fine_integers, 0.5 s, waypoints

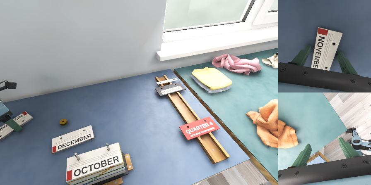R 344 -434 811, 1 0 -100, -99 14 -1, 77. L 521 500 774, 0 0 -100, -54 -84 0, 75. Base. Head 0 44. Camera 221 0 1233, 72 0 -69, 0 -100 0
34410,-43438,81104,-20587,23635,-83,7706,52097,49964,77353,30139,-8779,6,7520,0,0,0,-17,7680

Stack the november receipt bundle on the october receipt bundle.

34410,-43439,81102,-20587,23634,-82,7706,52101,49967,77347,30177,-8648,7,4918,-8,2,4,-20,7680
